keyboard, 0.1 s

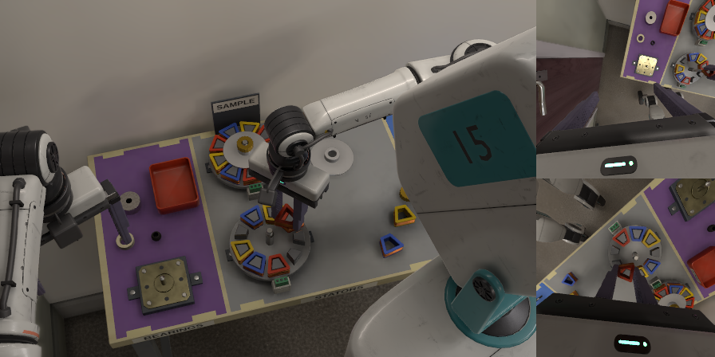R 25 1044 576, 1 100 -1, -85 1 53, 34. L -278 856 404, 0 100 0, 82 0 57, 128. Camera 1140, -1 85 53, 100 1 0

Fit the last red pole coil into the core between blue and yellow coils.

R> a22 q4 l1 x7
